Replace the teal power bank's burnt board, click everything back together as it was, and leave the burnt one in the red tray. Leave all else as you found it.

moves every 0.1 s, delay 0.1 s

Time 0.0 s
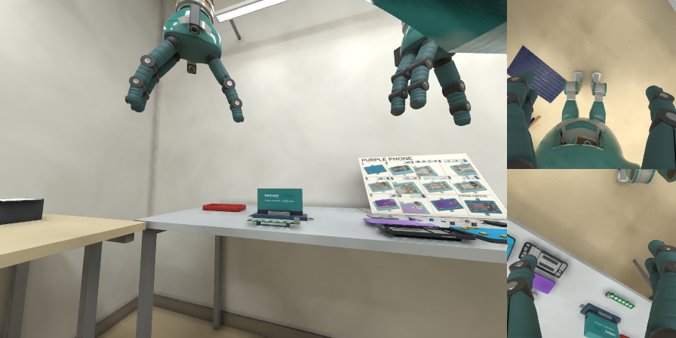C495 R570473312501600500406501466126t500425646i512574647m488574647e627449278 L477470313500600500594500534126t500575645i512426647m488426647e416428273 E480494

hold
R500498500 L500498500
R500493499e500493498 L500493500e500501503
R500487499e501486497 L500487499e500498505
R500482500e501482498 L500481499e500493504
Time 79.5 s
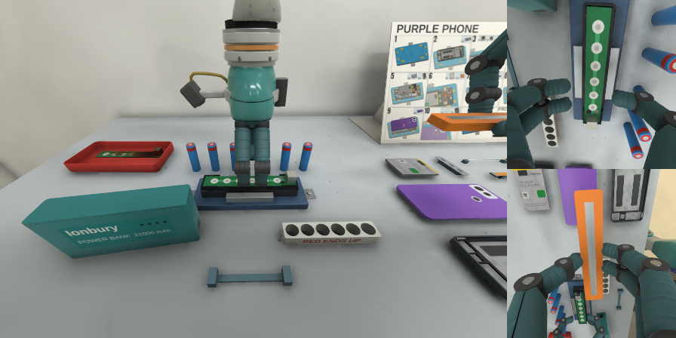C539 R568517293501600500499500400019t500483645i512518646m488518646e629445254 L501541303500600497500503600042t500530630i512471631m488471631e430459297 E500538

L507488496
L504494498
hold
hold
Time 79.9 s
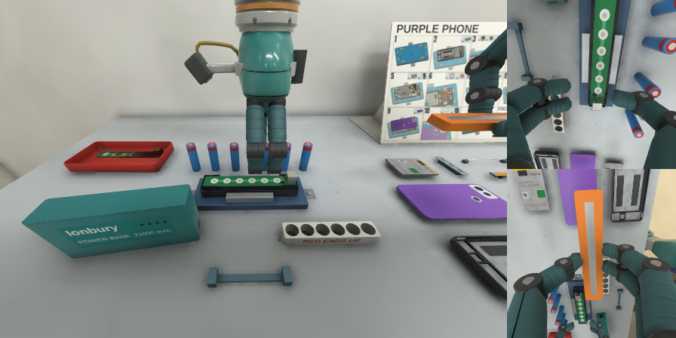C539 R568517293501600500499500400019t500483645i512518646m488518646e629445254 L504536302500600497500503600042t500530630i512471631m488471631e432456297 E500538

hold
Lt500501502i500498502m500498502
Lt500510510i500489510m500489510
Lt500524516i500473516m500473516
Lt500537513i500467513m500467513
Li500472506m500472506
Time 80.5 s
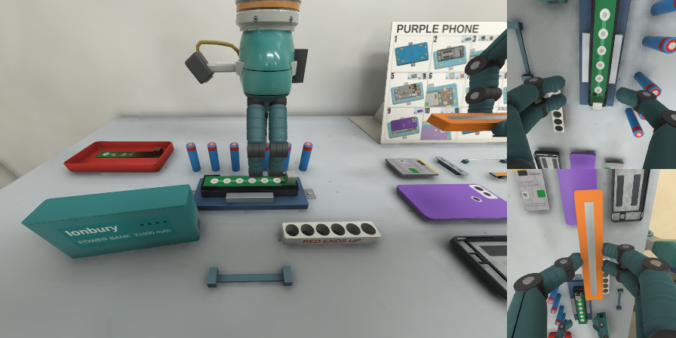C539 R568517293501600500499500400019t500483645i512518646m488518646e629445254 L504536302500600497500503600066t500541640i512458641m488458641e433456297 E500538

Lt500519500
Lt500510498i500490499m500490499
hold
hold
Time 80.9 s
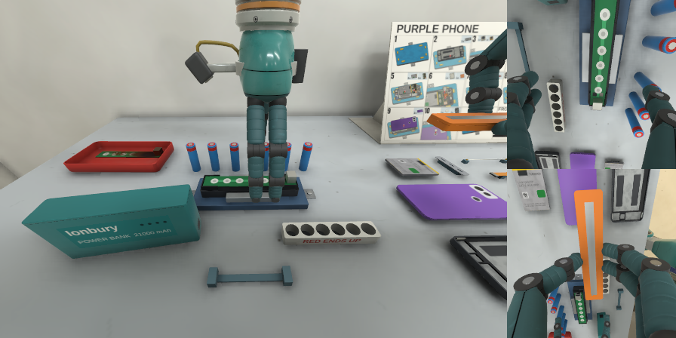C539 R568517293501600500499500400019t500483645i512518646m488518646e629445254 L504536302500600497500503600126t500573646i512429647m488429647e433456297 E500538

L505500497t500489500i500509500m500509500
L510499493t500487500i500512500m500512500
L514499489t500488500i500511500m500511500
L516500488t500492500i500511500m500511500
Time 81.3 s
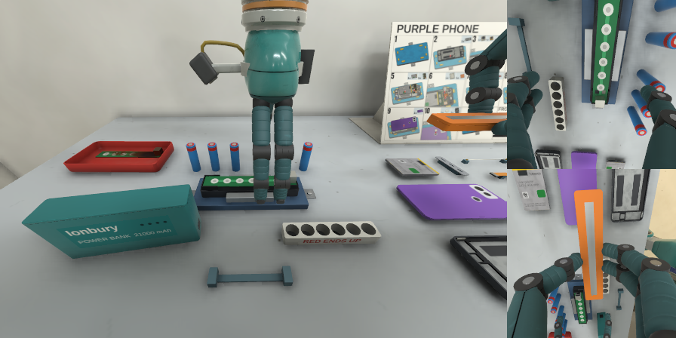C539 R568517293501600500499500400019t500483645i512518646m488518646e629445254 L506536300500600497500503600114t500566646i512435647m488435647e435456297 E500538

L517500487t500494500i500511500m500511500
L518500487t500495500i500511500m500511500
L518500488t500495500i500511500m500511500
L517500488499500499500t500494500i500511500m500511500
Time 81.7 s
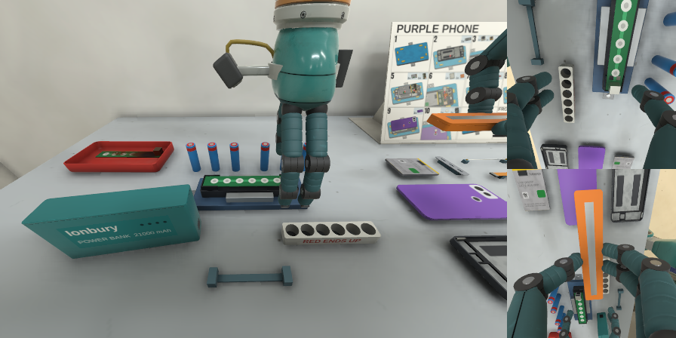C539 R568517293501600500499500400019t500483645i512518646m488518646e629445254 L514536295500600497500503600092t500557646i512448647m488448647e441457298 E500538

L517500487t500492500i500511500m500511500
L517500487t500491500i500512500m500512500
L518500487t500491500i500512500m500512500e519498498
L517502488t500492500i500512500m500512500
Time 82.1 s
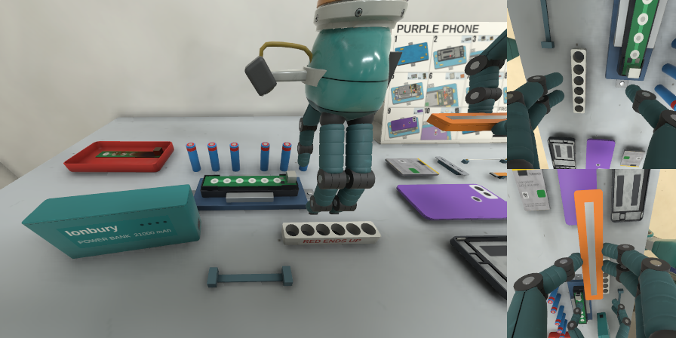C539 R568517293501600500499500400019t500483645i512518646m488518646e629445254 L521536289500600496500504600071t500549646i512461647m488461647e449458297 E500538

L515507489t500492500i500505500m500505500
L512512491500499500500t500489500i500505500m500505500
L508514494t500488500
L505516497t500498499i500504499m500504499
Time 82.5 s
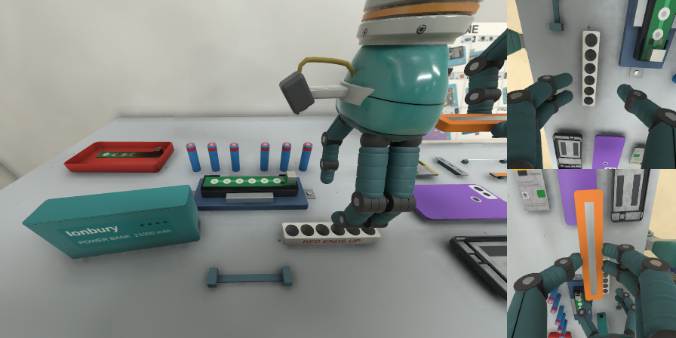C539 R568517293501600500499500400019t500483645i512518646m488518646e629446254 L527539284500600497499503600051t500538646i512470647m488470647e456459296 E500538

Rt500529485i500475489 L502516499t500496499i500505499m500505499
L500513499t500496500i500500499m500500499
L500507499i500499500m500499500
L500503500
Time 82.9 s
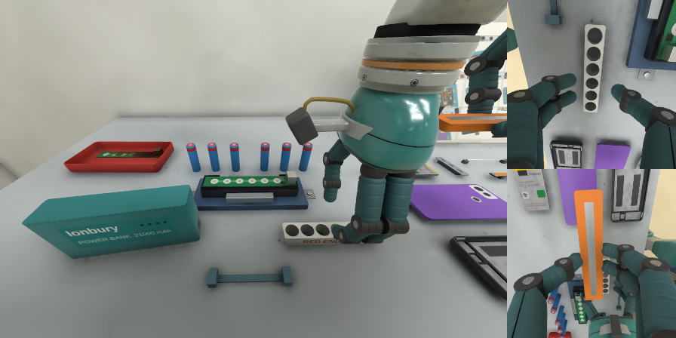C539 R568517293501600500499500400019t500482645i512518646m488518646e629446254 L529545283500600497499503600039t500531645i512475646m488475646e458463296 E500538

hold
hold
L500504500
L500510500
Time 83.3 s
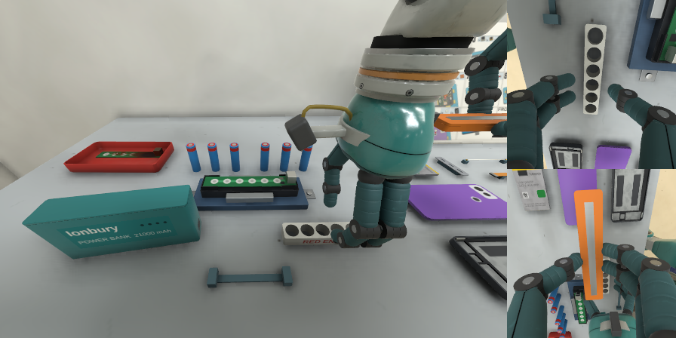C539 R568517293501600500499500400019t500482645i512518646m488518646e629446254 L529546283500600497499503600038t500528646i512473646m488473646e458464296 E500538

L500515500
L500517500t500495499i500503500m500503500
L500516500t500494499i500504500m500504500
L501512500t500494500
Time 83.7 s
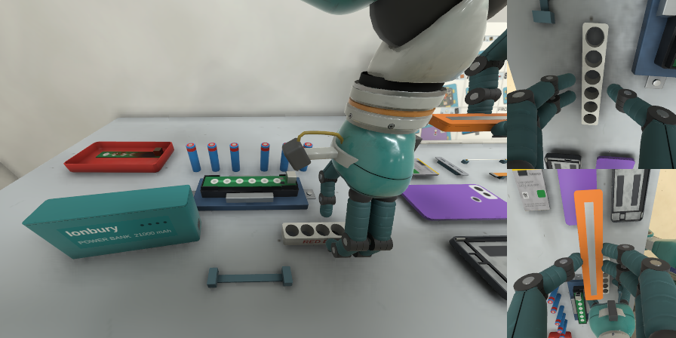C539 R568517293501600500499500400019t500482645i512518646m488518646e629446254 L529552283500600497499503600034t500526645i512474646m488474646e459467296 E500538

L501507500t500496500i500504500m500504500
Lt500496500i500504500m500504500
Lt500495500i500504500m500504500
Li500504500m500504500
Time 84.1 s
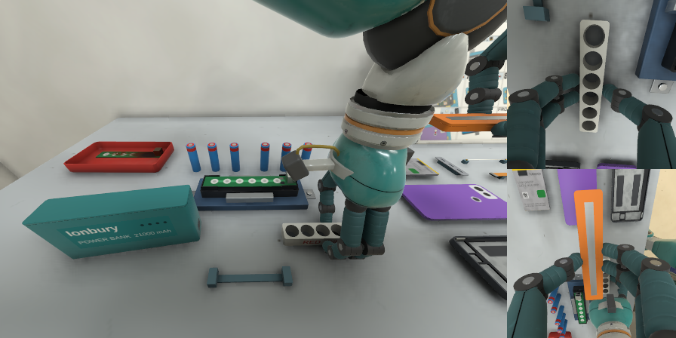C539 R568517293501600500499500400019t500482645i512518646m488518646e629446254 L529555283500600497499503600024t500520645i512479646m488479646e459470295 E500538

Lt500501500i500501500m500499500
Lt500489495i500508497m500508497
Lt500477489i500517494m500517494
Lt500469483i500524490m500524490
L500499500t500471484
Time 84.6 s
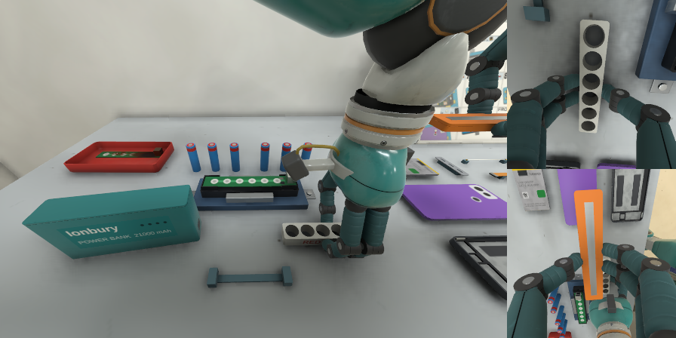C539 R568517293501600500499500400019t500482645i512518646m488518646e629446254 L529555283500600497499503600020t500518644i512481646m488481646e459470295 E500538

L500494500m500524490
L500488500t500472485i500524490
L499477500
L497468502
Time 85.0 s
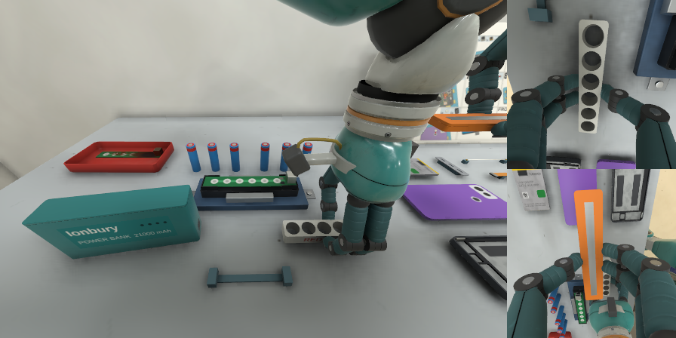C539 R568517293501600500499500400019t500482645i512518646m488518646e629446254 L529552283500600497499503600018t500517644i512481646m488481646e459468295 E500538

L487467509
L476472517
L466484523
L461495526
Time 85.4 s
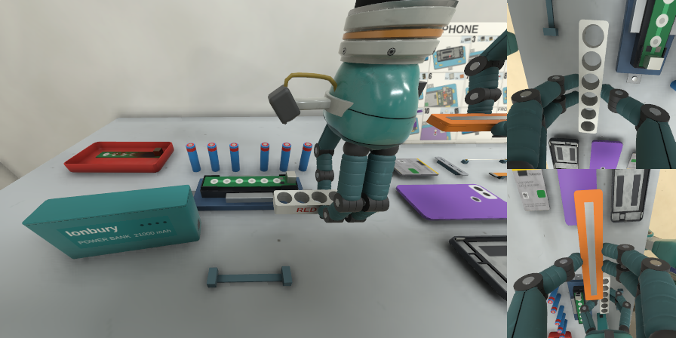C539 R568517293500600500499500400019t500482645i512518646m488518646e629446254 L523539287500600497499503600018t500517644i512481646m488481646e451460297 E500538

L459500527
L460501527e464495498
L465503524500501500500
L471505520
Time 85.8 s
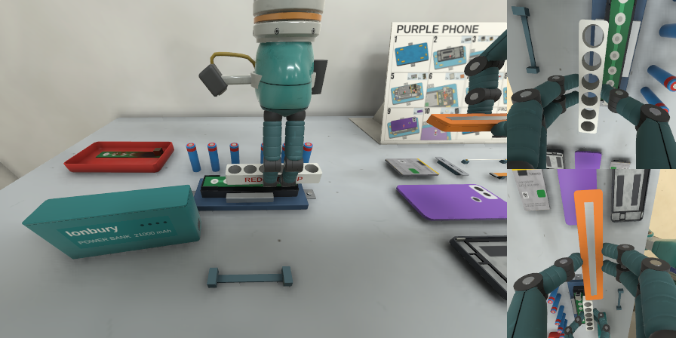C539 R568517293501600500499500400019t500482645i512518646m488518646e629446254 L507538299501600496499504600018t500517644i512481646m488481646e434457297 E500538

L482509511500500501500
L493511505
L499507501
hold
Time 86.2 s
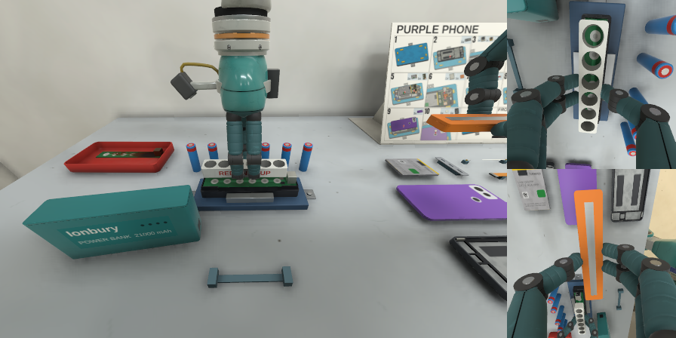C539 R568517293501600500499500400019t500482645i512518646m488518646e629446254 L498541304500600496500504600018t500517644i512481646m488481646e428459297 E500538

hold
L500503501
L501506501500499500500
L501507501
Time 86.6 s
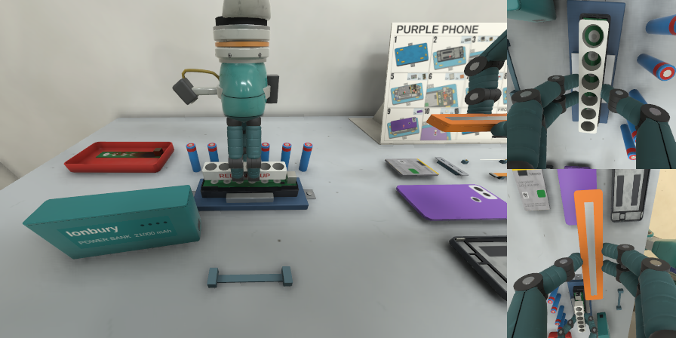C539 R568517293501600500499500400019t500482645i512518646m488518646e629446254 L498543305500600497500503600018t500517644i512481646m488481646e428459297 E500538

L500506501
L500506500
L500506500
hold
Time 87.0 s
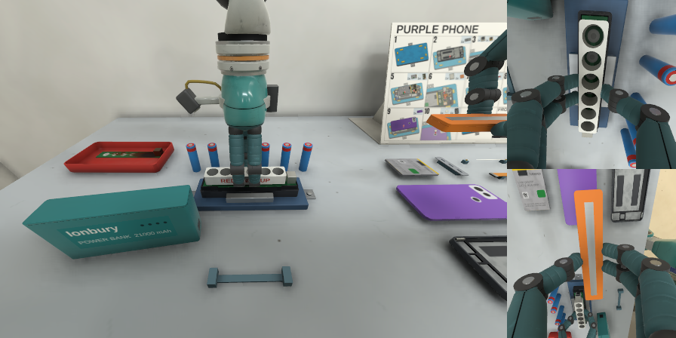C539 R568517293501600500499500400019t500482645i512518646m488518646e629446254 L498545305500600496499504600018t500517644i512481646m488481646e428461297 E500538

hold
L500505500
L500509500
L500513499
Rt500529486i500475488m500475488 L500515499
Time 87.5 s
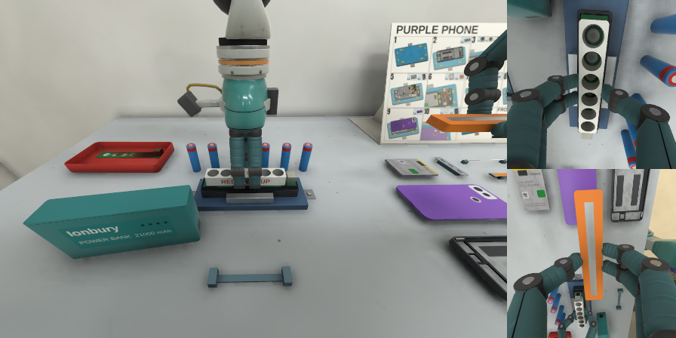C539 R568517293501600500499500400019t500482645i512518646m488518646e629446254 L498546305500600496499504600018t500516644i512481646m488481646e429462297 E500538

L500515500
L500514500
L500510500
L500506499
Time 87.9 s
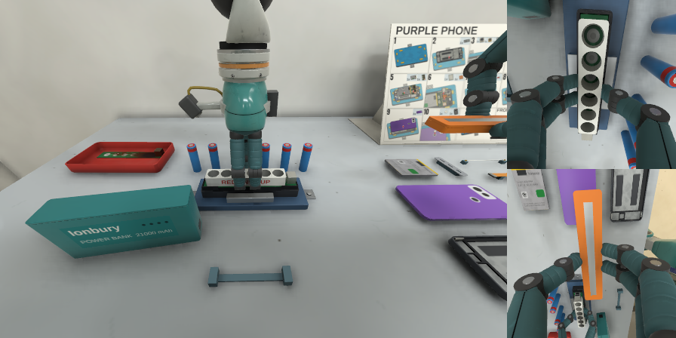C538 R568517293501600500499500400019t500482645i512517646m488517646e629446254 L499547305500600497499503600018t500516644i512481645m488481645e429463297 E500538

L500501500
L500498500
L500498500
L500498500
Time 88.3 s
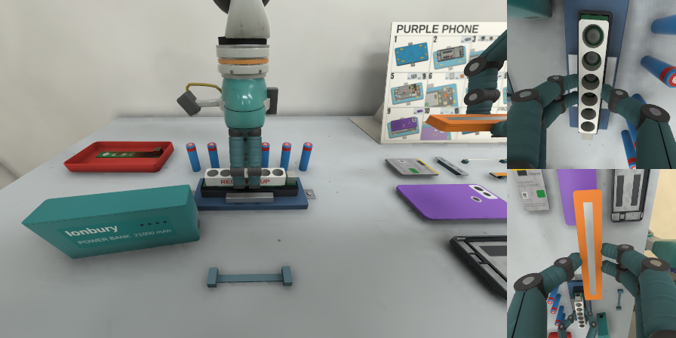C539 R568517293501600500499500400019t500482645i512517645m488517645e629446254 L498546305500600496499504600018t500517644i512481645m488481645e428462297 E500538

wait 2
L500499500t500478489i500518493m500518493
L500500500t500492497i500506498m500506498
Lt500501500i500499500m500499500
L500499500t500502500i500498500m500498500
L500495500t500503500i500497500m500497500
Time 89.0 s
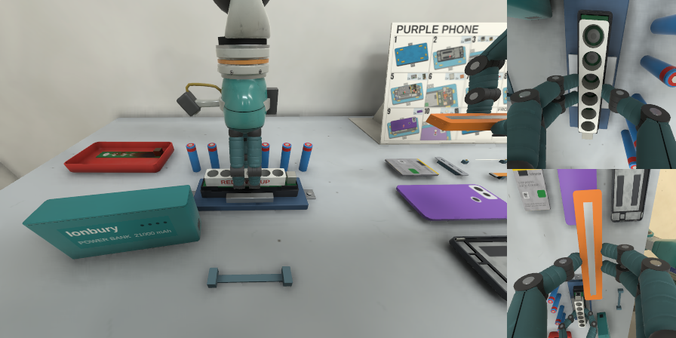C539 R568517293501600500499500400019t500482645i512517645m488517645e629445254 L498546305500600496499504600021t500518644i512480646m488480646e428462297 E500538

L500489500t500503500i500496500m500496500
Rt500530484i500476489m500477489 L502477501t500506500i500496500m500496500
L505470503500501500500t500502501i500502501m500502501
L516473510500506500500t500495500i500504500m500504500
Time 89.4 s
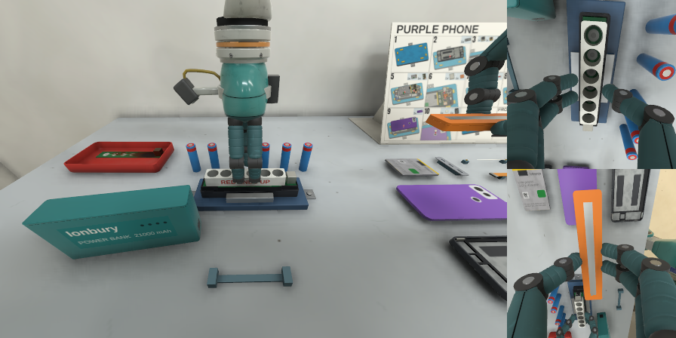C539 R568517293501600500499500400019t500482645i512517645m488517645e629446254 L499540305500600497499503600029t500522645i512476646m488476646e428459297 E500538

L528482518500511500500t500498501i500502501m500502501
L537491523500514500500t500493498i500506498m500506498
L541497525501515500500t500502500i500501500m500501500
L541500525501515500500
